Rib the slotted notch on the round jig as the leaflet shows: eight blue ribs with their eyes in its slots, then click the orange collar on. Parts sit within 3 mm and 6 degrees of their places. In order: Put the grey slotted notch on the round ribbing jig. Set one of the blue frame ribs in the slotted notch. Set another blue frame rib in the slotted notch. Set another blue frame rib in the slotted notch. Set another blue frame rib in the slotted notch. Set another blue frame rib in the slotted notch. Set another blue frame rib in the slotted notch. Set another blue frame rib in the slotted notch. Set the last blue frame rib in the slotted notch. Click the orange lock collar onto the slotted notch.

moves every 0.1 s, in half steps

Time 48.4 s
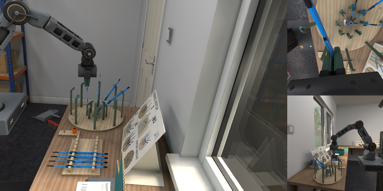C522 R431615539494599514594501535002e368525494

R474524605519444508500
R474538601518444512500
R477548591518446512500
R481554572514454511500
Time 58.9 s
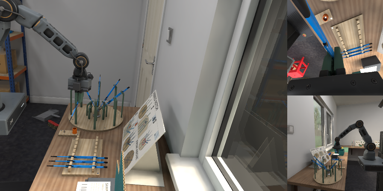C522 R434618492500599490600500499002e365521482

R478470577518446502500
R477474579516446504500
R476480578515446506500
R477488579515444508500
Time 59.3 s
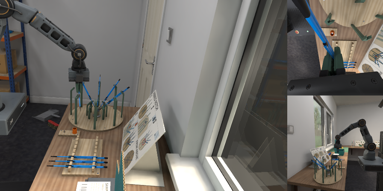C522 R428612509499600502592500539002e360519484

R480494577514444509500
R480500576512446509500
R481504574510446509500
R482512568510444511500
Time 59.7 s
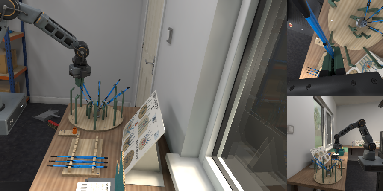C522 R424612526490599509568500573002e362521489

R483520564507444512500
R486528558506444510500
R488532553504444509500
R490538543502446509500
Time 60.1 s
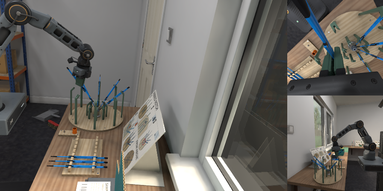C522 R421617539478597506530501595002e369526497

R494544534501446506500
R496546526501450504500
R496544516501458502500
R498534508500472500500
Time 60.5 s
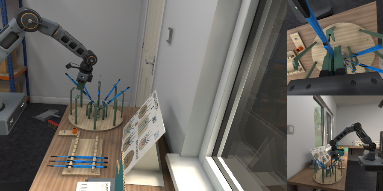C522 R419627545474596498493501600002e374533504

R500522502500486500500
R500510500500494500500
hold
R500500500
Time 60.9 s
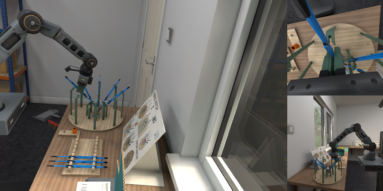C522 R419630545474596496486501599002e375534506

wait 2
R500506498
R499510498502500499500
R496516499
R494518499
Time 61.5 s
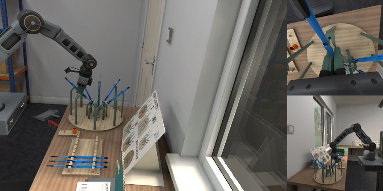C522 R419632545474597497486500599002e376535506

R496520499
R496518499
R498514500
R502512500
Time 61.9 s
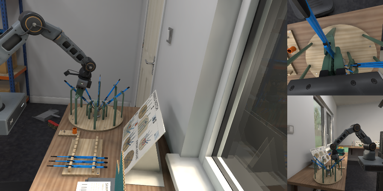C522 R418636545474597497486500599002e377536507

R506508501
R506506501
R506506501
R506506501
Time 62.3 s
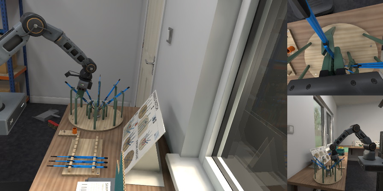C522 R419638545474597497486500599002e378537507

hold
hold
hold
R500500500500500500518
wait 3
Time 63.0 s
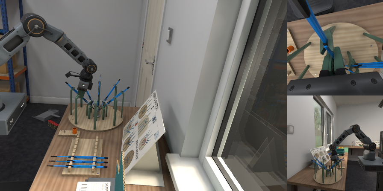C522 R420638545474597496487500599002e378538508

hold
hold
hold
hold
R500498498
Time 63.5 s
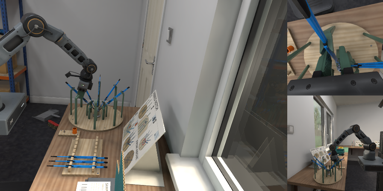C522 R420638545474597497487500599020e378538508

R500494498
R504484499500502500500
R508470500500504498500
R514456495501514496500
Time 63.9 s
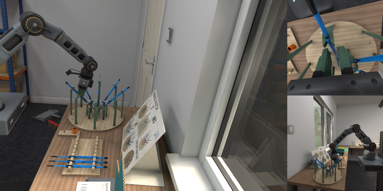C522 R421634545475597497489500599020e377536506

R520448486499528494500
R525446473500540490500
R528450461499548487500
R528458449497554487500
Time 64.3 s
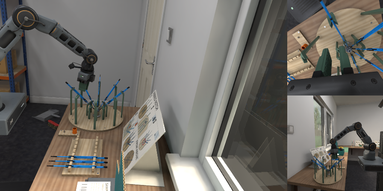C522 R427622538484599503522500598020e373530500

R531466439497556487500
R530474435495554486500
R529480431493554488500
R527488428493556488500
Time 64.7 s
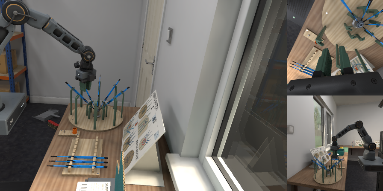C522 R433617523495600504560500580020e369525492

R527492426490556489500
R526496424488554491500
R524502422488554491500
R522508423487556493500
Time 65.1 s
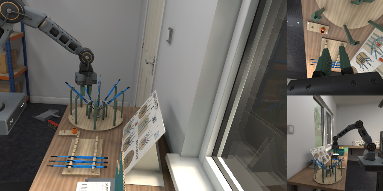C522 R439617506503600496588500548020e368523487

R522510425487556495500
R522516423486556497500
R520520423486554497500
R518522424486554499500
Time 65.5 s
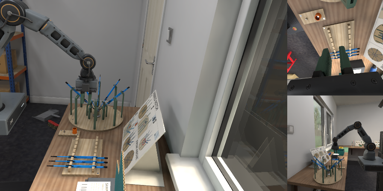C522 R443620491502599486599500512020e372525483

R515526427485556501500
R515530426485556501500
R515534427485556503500
R512536429486556505500
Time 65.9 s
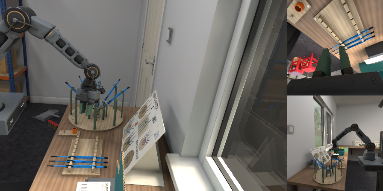C522 R446627473490597476594500465020e380530479

R512540431486556505500
R509544434488556506500
R508546438490556508500
R508550440489554510500
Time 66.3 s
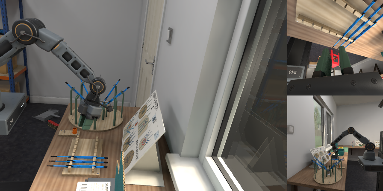C522 R448637459474593475570500429020e390540474

R507554444489554510500
R506556450491554510500
R505558454493556513500
R503558462495552513500
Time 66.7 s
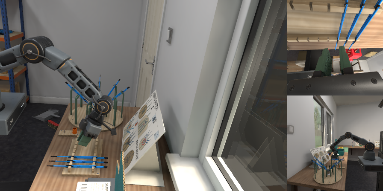C522 R449649448457589484535500406020e401555466

R501552471498544510500
R500540484498534508500
R500524492499520506500
R501512496500508502500
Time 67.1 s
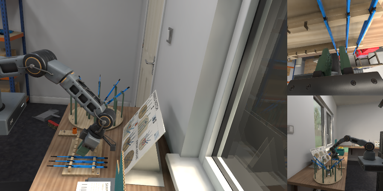C522 R449657445449586493514500401020e405567461

hold
R500500500
R500500502500500500500
hold
R500504500
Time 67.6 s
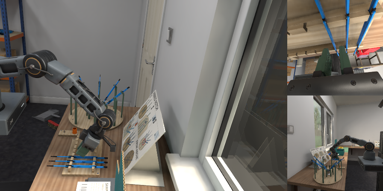C522 R449657445449586493513500401020e405567461

R500514500
R500524500
R500530500
R500530500
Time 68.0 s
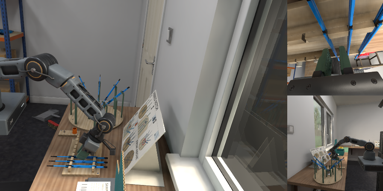C522 R449663445449586493514500401020e406570461

R500524500
R500514500
R500506500
hold
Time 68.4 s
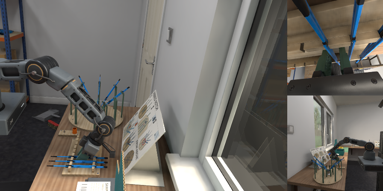C522 R450665445449586493514500401020e407573461

hold
R500500500500500500480
hold
hold
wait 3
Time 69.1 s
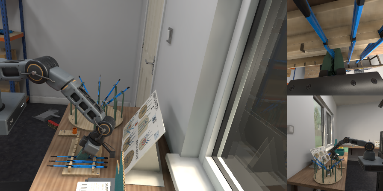C522 R450665445449586493514500401003e407573461

hold
hold
hold
R500496500
R500488500500502500500
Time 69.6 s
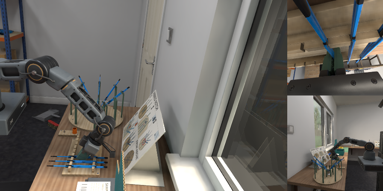C522 R450665445449586493513500401002e407573461

R499472504501508496500
R499456512501518494500
R498436526500534490500
R498426536499544485500
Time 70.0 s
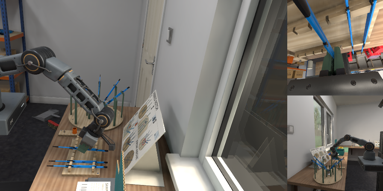C522 R449654449454589502495500400002e404564461

R495422546498552483500
R493424556498556481500
R493430564496558483500
R490432568493558484500
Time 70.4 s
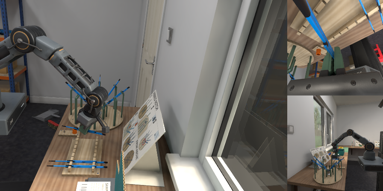C522 R448640460469594513459500409002e394545464

R489436573491556484500
R487440575491556486500
R487446575489556487500
R484450576486556489500
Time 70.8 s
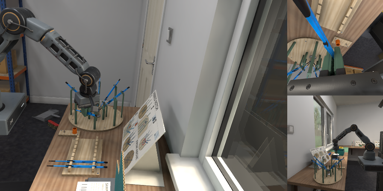C522 R445625478488598514421500438002e381531472

R481454582486558491500
R481460582486558491500
R480466584483556494500
R476472585482556496500
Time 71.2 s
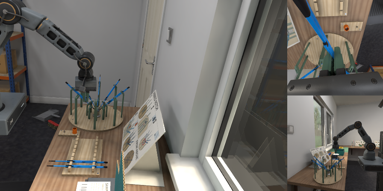C522 R441617496499600504403499477002e370524480

R476482585482558498500
R474492584484558500500
R475502582483558502500
R474512578481556504500
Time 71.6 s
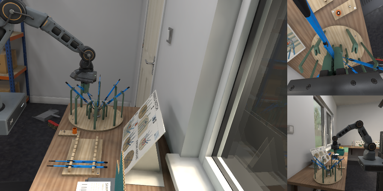C522 R436615512498600491401499515002e368524489

R473530572482556506500
R475546562484554507500
R481554545486546507500
R489554530490536506500
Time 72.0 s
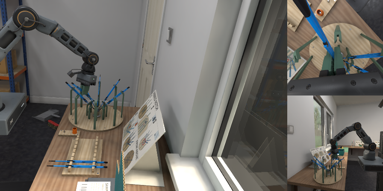C522 R430626527487597480416500554002e374530499

R494540515495524505500
R497522503498510501500
R498510500
R500502500500500500500
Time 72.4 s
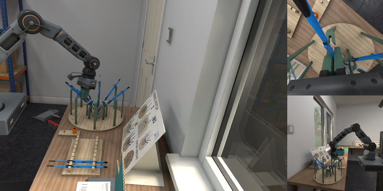C522 R429630528484596479420500560002e377534502

hold
hold
R499504498
R499510498
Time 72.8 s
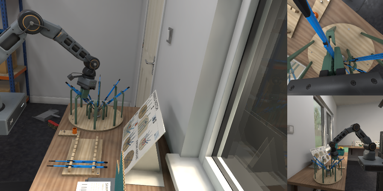C522 R429631528484596479420500560002e378534502

R499516498
R499518496
R497518495
R497518497502500500500
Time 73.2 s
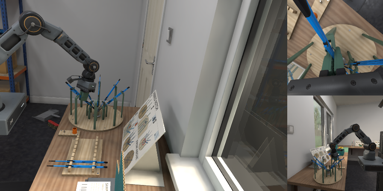C522 R429634527484596479420500561002e379535502

R500516500
R502512500
R503508503
R503506505
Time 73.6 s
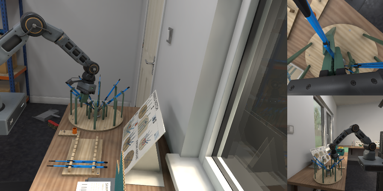C522 R429637527484597480420499561002e380536503

R505506505
R503506505
hold
hold
R497494495
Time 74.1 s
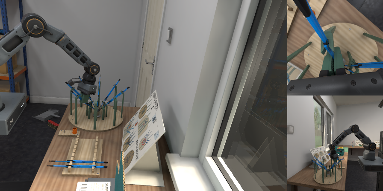C522 R430638528484597480420499560002e380537503

R494490490
R496492493
R499498498500498502500
hold
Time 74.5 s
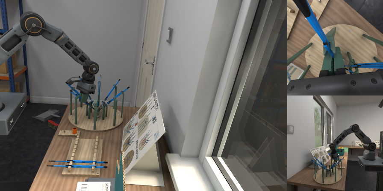C522 R429637527483596480420499560002e380536503

R503502503
R503504505
R503506505
R503506505
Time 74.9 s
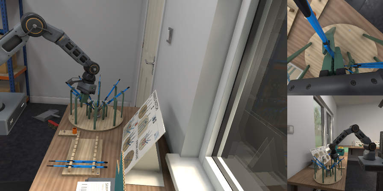C522 R429637527483596479420499560002e380537503

R503506505
hold
hold
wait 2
R500500500502500500518
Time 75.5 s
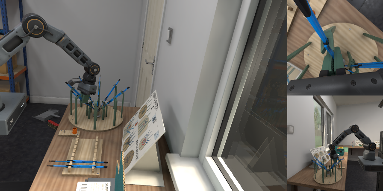C522 R430638528483596479420499560002e381538504

hold
hold
hold
hold
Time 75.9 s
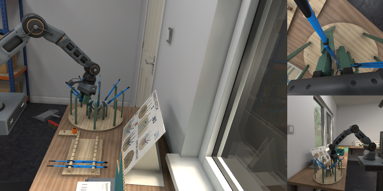C522 R430638528483597480420499560020e381538504

hold
R500496500
R502492500
R504482501500498500500
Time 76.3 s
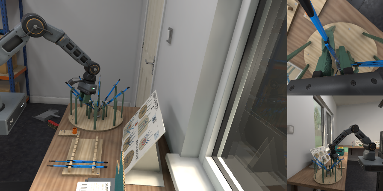C522 R430637528483597480420498560020e380537503

R507468504500494500500
R513452497505484497500
R522440485510472494500
R529436466512460493500
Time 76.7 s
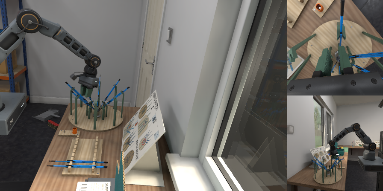C522 R434626526489598483411498546020e377533500

R532444450514450493500
R536454434518444494500
R534468424518444494500
R532484417517444496500
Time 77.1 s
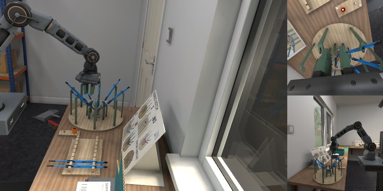C522 R440618514498600493401499512020e372526490

R528496416516442500500
R524506413518442502500
R520516412516444504500
R519524410515442506500
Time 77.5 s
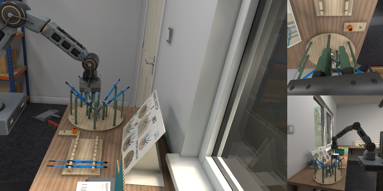C522 R446619492496600507407499464020e374526481

R519530412515442508500
R517538411513442507500
R512544412512442509500
R510548414510442511500
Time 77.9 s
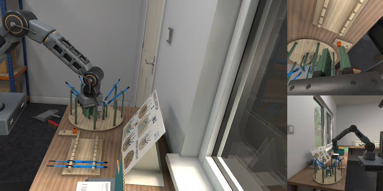C522 R449628473485598514431499428020e384533472

R508554414509442512500
R506560411507440512500
R506564413507442514500
R505566419505444515500
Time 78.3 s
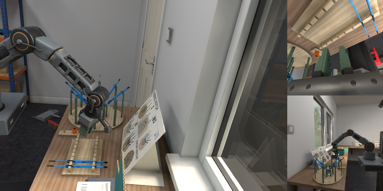C522 R451641454469594510469500405020e394546463

R502570420503442515500
R502568431501446515500
R501560443499452512500
R501544461498464510500
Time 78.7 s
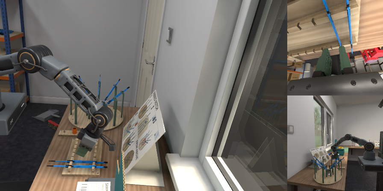C522 R451655440457590498506501400020e402562457

R501526480497478505500
R500512492498490501500
R500504498
hold
hold
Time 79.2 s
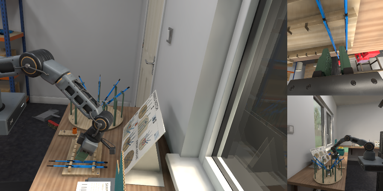C522 R451657438456590494513500401020e404566457

hold
hold
R500510500
R500520500
R500528500
